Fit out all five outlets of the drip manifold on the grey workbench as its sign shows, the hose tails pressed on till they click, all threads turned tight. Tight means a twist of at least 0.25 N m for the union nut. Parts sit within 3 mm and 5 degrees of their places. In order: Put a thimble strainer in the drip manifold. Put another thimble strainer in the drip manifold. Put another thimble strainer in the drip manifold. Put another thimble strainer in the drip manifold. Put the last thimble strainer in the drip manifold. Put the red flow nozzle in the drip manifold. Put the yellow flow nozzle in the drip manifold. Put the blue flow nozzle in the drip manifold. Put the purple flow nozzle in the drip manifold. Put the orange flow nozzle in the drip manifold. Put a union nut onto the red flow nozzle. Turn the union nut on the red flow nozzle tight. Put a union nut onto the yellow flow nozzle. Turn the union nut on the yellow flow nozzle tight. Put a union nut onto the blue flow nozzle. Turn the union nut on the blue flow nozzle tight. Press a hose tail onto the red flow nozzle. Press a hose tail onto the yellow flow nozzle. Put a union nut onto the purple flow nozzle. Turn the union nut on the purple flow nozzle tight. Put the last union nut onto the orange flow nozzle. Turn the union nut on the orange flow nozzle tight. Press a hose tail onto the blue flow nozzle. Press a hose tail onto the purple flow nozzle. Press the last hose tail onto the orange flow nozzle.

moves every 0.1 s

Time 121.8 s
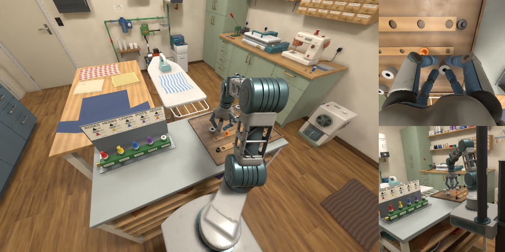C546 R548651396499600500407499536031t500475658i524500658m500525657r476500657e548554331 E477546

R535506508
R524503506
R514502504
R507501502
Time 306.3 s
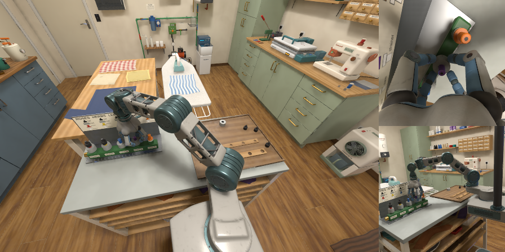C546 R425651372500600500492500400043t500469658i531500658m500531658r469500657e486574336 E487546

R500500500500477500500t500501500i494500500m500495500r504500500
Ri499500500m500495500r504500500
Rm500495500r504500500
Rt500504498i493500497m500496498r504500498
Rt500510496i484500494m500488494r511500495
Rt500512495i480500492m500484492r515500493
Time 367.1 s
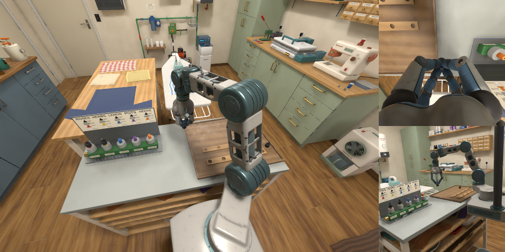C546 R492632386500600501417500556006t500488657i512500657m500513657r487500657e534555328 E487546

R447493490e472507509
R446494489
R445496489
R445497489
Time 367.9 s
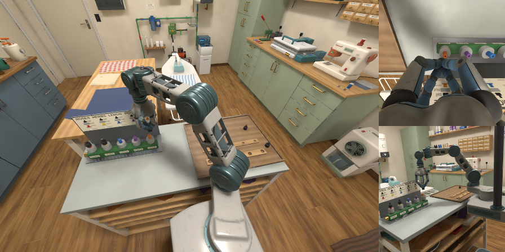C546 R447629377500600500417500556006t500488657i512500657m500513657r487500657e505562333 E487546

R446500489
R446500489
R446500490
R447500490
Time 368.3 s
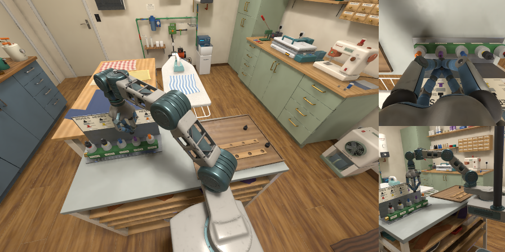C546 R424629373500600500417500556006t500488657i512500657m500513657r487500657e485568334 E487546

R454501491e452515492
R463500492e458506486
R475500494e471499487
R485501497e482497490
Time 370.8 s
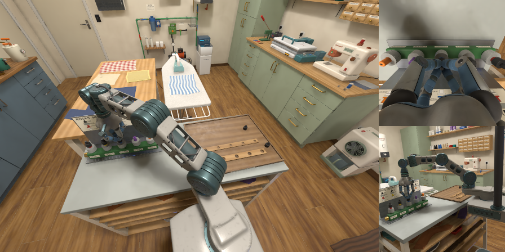C546 R405641369499600501417498556006t500488657i512500657m500512657r487500657e469575333 E487546

R500515501
R500516501
R500516501
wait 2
R500510501
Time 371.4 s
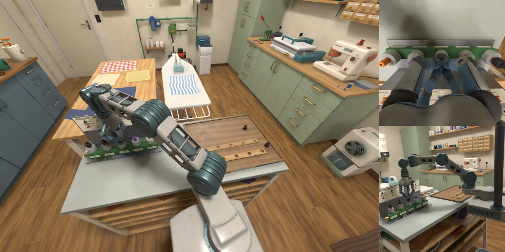C546 R405641369498600501417498556006t500488657i512500657m500512657r487500657e469575333 E487546

R500504500
R500500500
R500496500
hold
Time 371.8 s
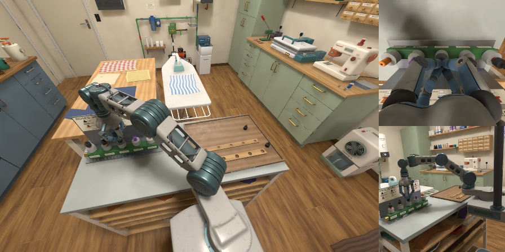C546 R406641369499600500417499556006t500488657i512500657m500512657r487500657e469575333 E487546

R500496500
hold
hold
R501500500
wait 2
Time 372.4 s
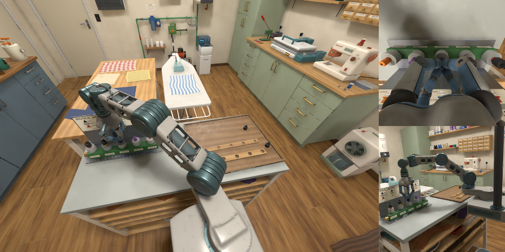C546 R406641369499600500417499556006t500488657i512500657m500513657r487500657e469575333 E487546

R500499500
R500500500
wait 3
R500498500t500508496i487500493m500487493r512500494
R500496500t500502499i496500498m500496498r504500498
Rt500499500i501500500m500501500r499500500
R500494500
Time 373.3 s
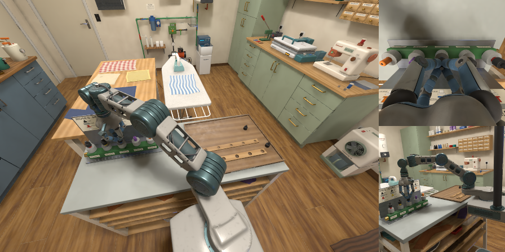C546 R406641369500600500417500556009t500486658i513500658m500514658r486500657e469575333 E487546

R503487500t500498499i502500499m500502499r498500499
R508482501t500496499i504500499m500504499r496500499
R523485504t500491500i509500500m500509500r492500500
R539491507
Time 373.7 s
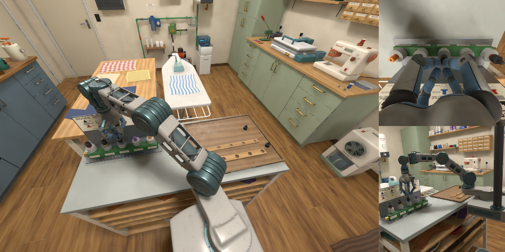C546 R408635369499600501417499556014t500483657i516500657m500516657r483500656e473572332 E487546

R551496509r495500501
R554499510
R554501510
R555502510
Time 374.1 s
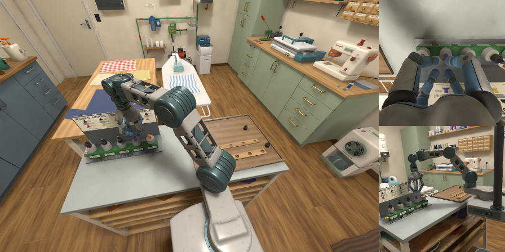C546 R431634373499600501417499556027t500477657i523500657m500523657r478500657e492563332 E487546

R555502509
R555501509
R554501510
R554501510
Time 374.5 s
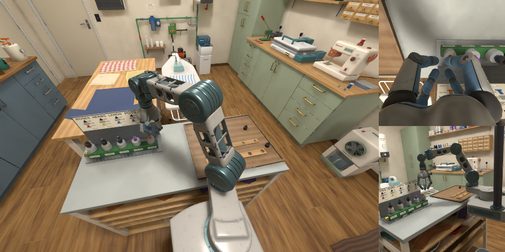C546 R454635377499600501417499556027t500477657i523500657m500523657r477500657e509557330 E487546

R555502511
R555503511
R554503512
R553504512e532498497
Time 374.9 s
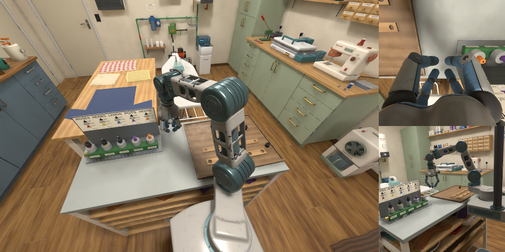C546 R477636382499600501417499556027t500477657i523500657m500523657r477500657e524554328 E487546

R553505513
R554506513
R553506514
R552507514
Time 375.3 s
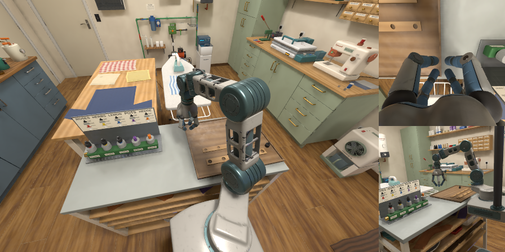C546 R497638386499600500417499556027t500477657i523500657m500523657r477500657e536554327 E487546

R553507514
R553507514
R553507515
R553507515
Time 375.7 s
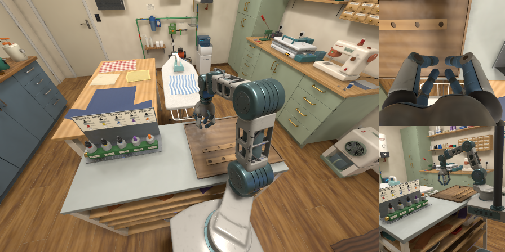C546 R522641393499600500417499556027t500477657i523500657m500523657r477500657e544554328 E487546

R553507514
R553507514
R553507515
R553507515
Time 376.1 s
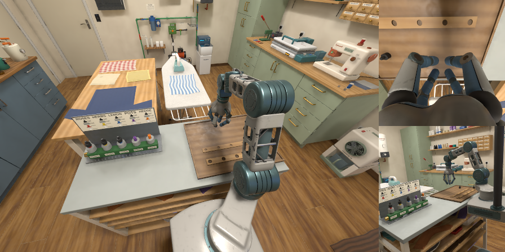C546 R541644398499600500417499556027t500477657i523500657m500523657r477500657e552556331 E487546

R553507514
R553507514
R553507514
R552507515e524514513
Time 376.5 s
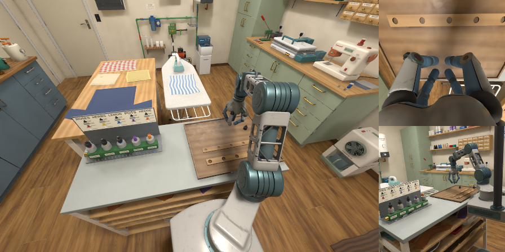C546 R566647405499600500417499556027t500477657i523500657m500523657r477500657e561560336 E487546

R552507514
R552507514
R545506512
R536505510
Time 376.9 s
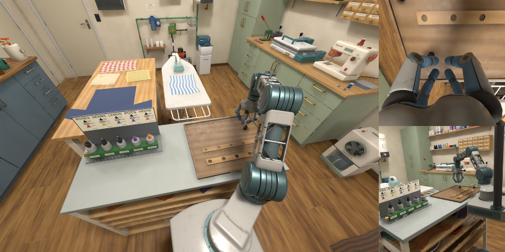C546 R587650410499600500417499556027t500477657i523500657m500523657r477500657e571567342 E487546

R524503507
R514502504
R506501502
hold
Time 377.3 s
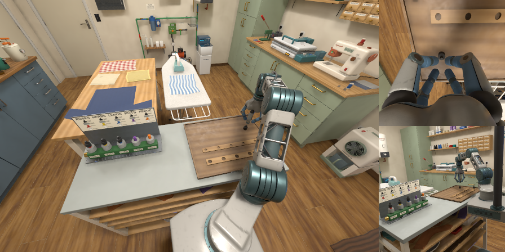C546 R595651412499600500417499556027t500477657i523500657m500523657r477500657e574570345 E487546

hold
R500500500
hold
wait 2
R499511501
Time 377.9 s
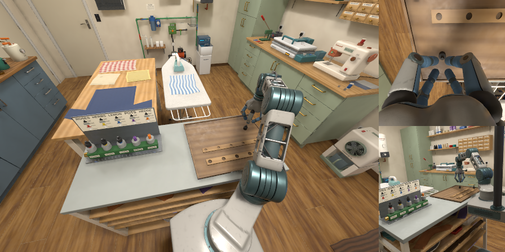C546 R595651412500600501417499556027t500477657i523500657m500523657r477500657e574570345 E487546

R498522503
R498529503
R499529502i499500500m500499500r501500500
R500522500t500503499i494500498m500494498r506500498
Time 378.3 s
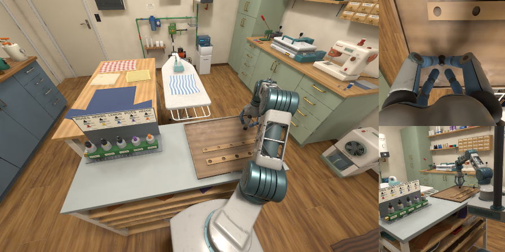C546 R594663413499600500417499556027t500477657i522500657m500523657r478500657e575573348 E487546

R500513500t500501500i499500500m500499500r501500500
Rt500504498i493500497m500493497r506500497
Rt500499501i501500501m500501501r499500501
R500500500t500503499i494500498m500494498r506500498
Rt500502502i499500502m500499502r501500502
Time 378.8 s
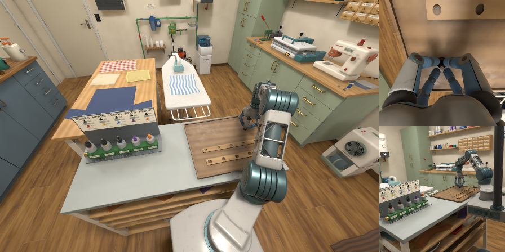C546 R594665413499600500417499556020t500479657i518500656m500519656r481500656e575574349 E487546

Rt500504500i498500501m500497501r502500501
Rt500503501i498500502m500498502r502500502
Rt500505500i496500501m500496501r504500501
Rt500505500i495500500m500495500r505500500
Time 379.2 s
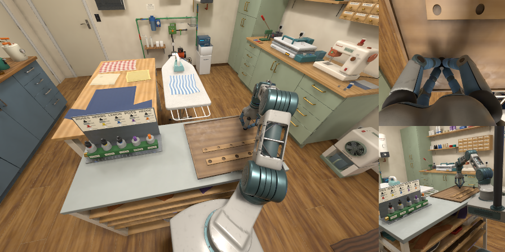C546 R594665413499600500417499556014t500483657i516500658m500516658r484500658e575574349 E487546

Rt500505500i494500500m500494500r506500500
Rt500501499i497500498m500497498r503500498
Rt500505497i490500495m500490495r510500495
Rt500510494i484500490m500484490r516500490
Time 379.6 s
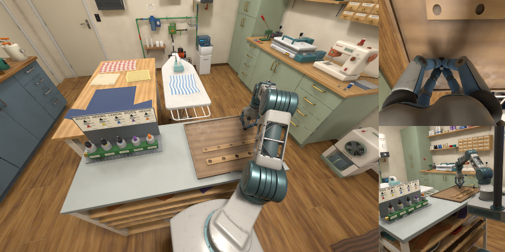C546 R594665413499600500417499556008t500486658i513500658m500513658r486500658e575574349 E487546

Rt500512493i481500488m500481488r519500488
Ri481500489m500482489r519500489
Rt500511494
Ri482500490r518500490
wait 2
R500490500
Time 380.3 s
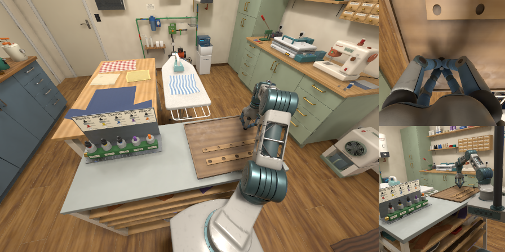C546 R594665413499600500417499556006t500487657i512500657m500512657r487500657e575574349 E487546

R499478499
R494466498
R486460496
R471465492
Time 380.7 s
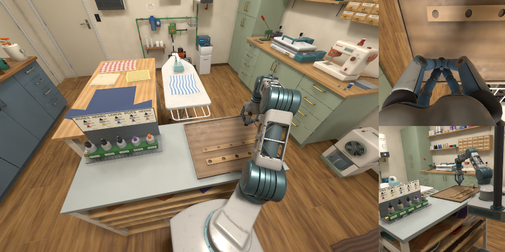C546 R593655413500600501417499556006t500487657i512500657m500512657r487500657e573569345 E487546

R457475488
R449485486e479482482
R447489486e480485483
R448491485
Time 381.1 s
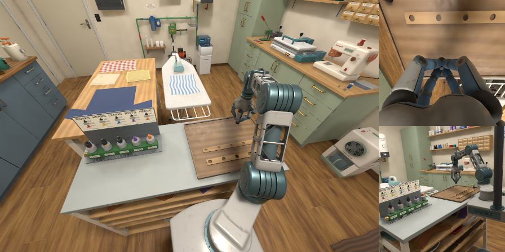C546 R575646408500600501417499556006t500487657i512500657m500512657r487500657e564561337 E487546

R446491485
R446491486
R447491486
R448491485
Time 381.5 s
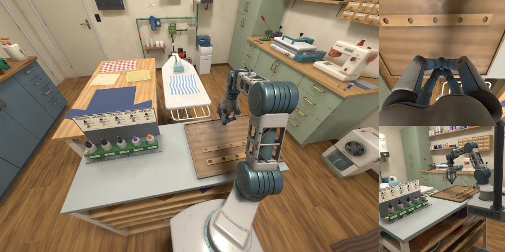C546 R553642402500600501417499556006t500487657i512500657m500512657r487500657e555556331 E487546

R447491485
R447491485
R447491486
R447491486
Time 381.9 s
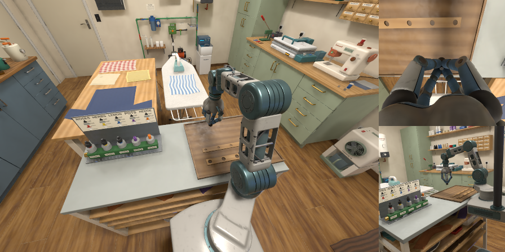C546 R531638396500600501417499556006t500487657i512500657m500512657r487500657e546554327 E487546

R447491486
R447491485
R447491485
R447491486
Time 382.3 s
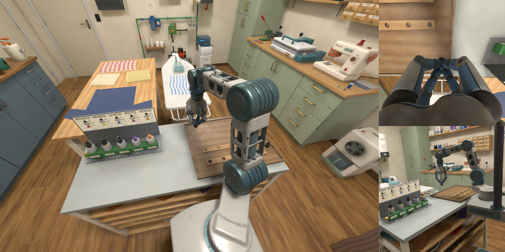C546 R505634389500600501417499556006t500487657i512500657m500512657r487500657e538553326 E487546

R447492486e479502503
R447493487e477503505
R447494487e474504505
R446494488e471504505
